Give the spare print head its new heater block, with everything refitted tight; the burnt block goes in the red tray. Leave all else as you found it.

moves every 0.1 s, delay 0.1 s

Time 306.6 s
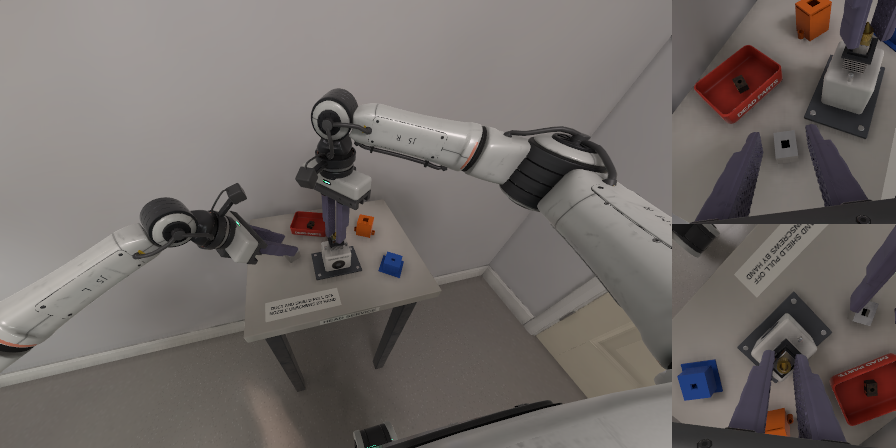C544 R499600338500600500416500555021e570542314 L469612342549574546569500427046e389575254

R500500500500445501500
R500500500500445500500
R500500500500445500500
R500500500500445500500
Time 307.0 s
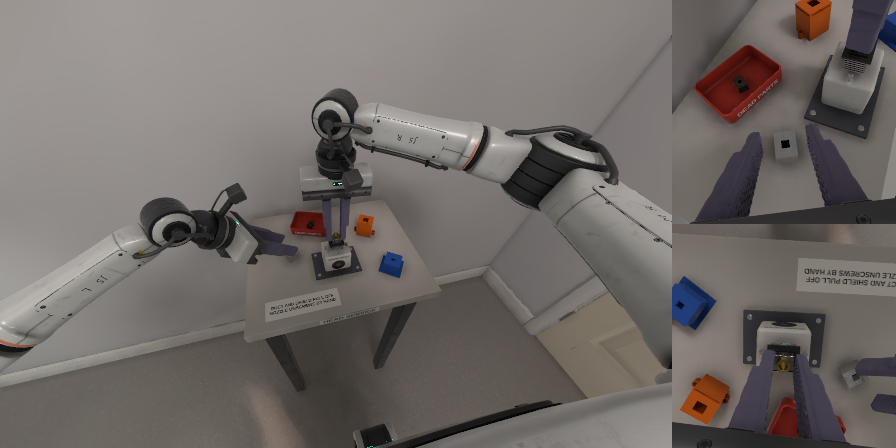C544 R499600339500600499403500475021e570542314 L469612342549574546569500427046e389575254

R500500501500445500500
R500500500500449500479
R500500500500468500500
hold
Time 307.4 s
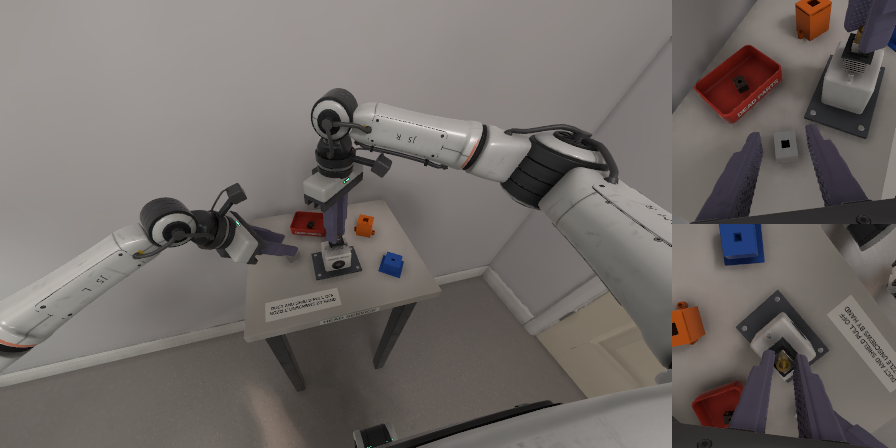C544 R499600339500600499447499415021e570542314 L469612342549574546569500427046e389575254

R500500500500498500500
hold
hold
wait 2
R500500499500522500500 L502507502
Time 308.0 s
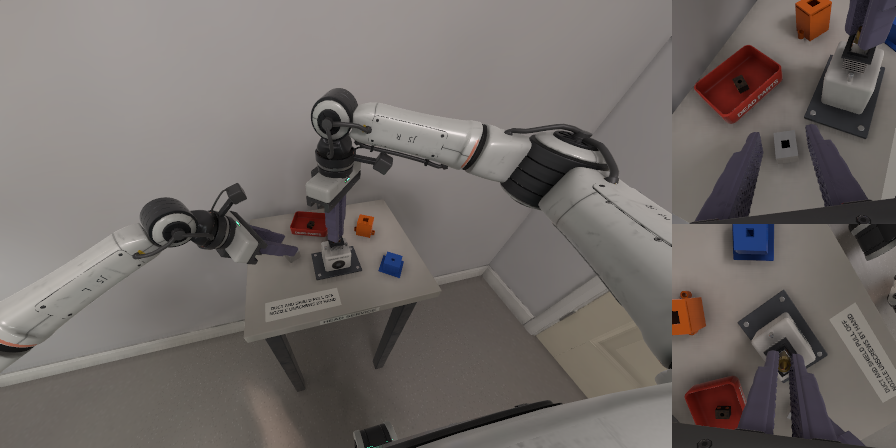C544 R499600339500600499451500413012e570542314 L469612342549574546569500427046e389575254

R500500499500545500500 L503515503
R500500499500553500500 L504518504
R500500499500553500500 L504517503
R500500499500553500500 L503514503
